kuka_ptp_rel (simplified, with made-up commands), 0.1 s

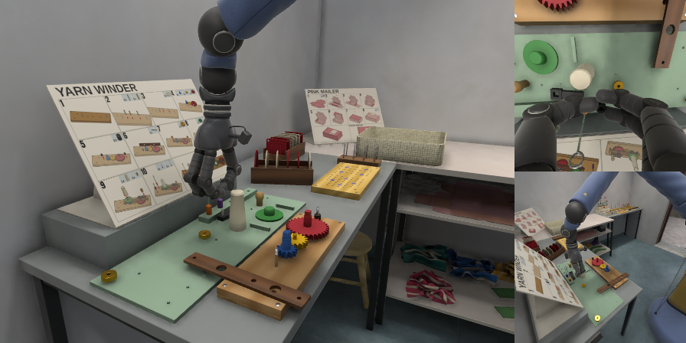R joints -31 135 -2 99 -39 33 49, 694 -649 93, 2 6 -100, 20 98 6, 1, tips 0 -14 158, 15 3 158, -15 16 160. Torso joints 569. Base. Camera 320 -13 373, 38 -88 -29, -92 -39 0

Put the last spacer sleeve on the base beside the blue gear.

PTP_REL {A1 2.78, A2 -0.33, A3 -0.36, A4 2.41, A5 -1.52, A6 -0.43, A7 2.63}
GRIP(0.0)
